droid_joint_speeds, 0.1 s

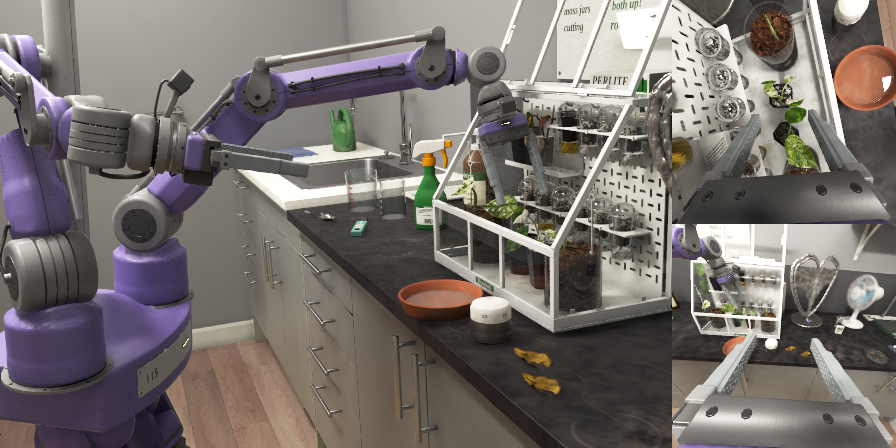R joints 42 -27 102 80 69 92, 385 -241 1200, 87 44 -25, 45 -89 -2, 80. L joints 6 43 79 16 72 98, 698 187 1065, 25 -22 -94, -93 -32 -17, 70. Torso joints 321. Camera 630 -1161 1340, -20 95 -23, 98 19 -7

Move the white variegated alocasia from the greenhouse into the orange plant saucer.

[-0.01, 0.01, 0.00, 0.00, -0.01, 0.00, 0.00, -0.02, 0.11, 0.11, 0.01, 0.02, -0.06, 0.12, 0.000]
